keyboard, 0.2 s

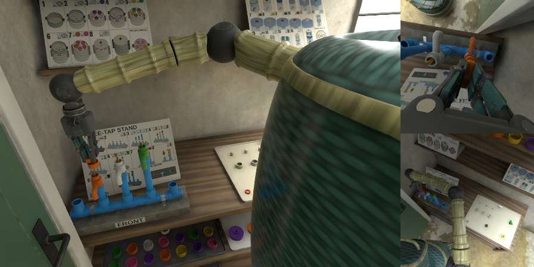R -391 414 630, 1 100 0, -100 1 -9, 14. Base. Camera 722, -2 48 88, 100 4 0

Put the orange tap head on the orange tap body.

> a5 f7 s4 x14
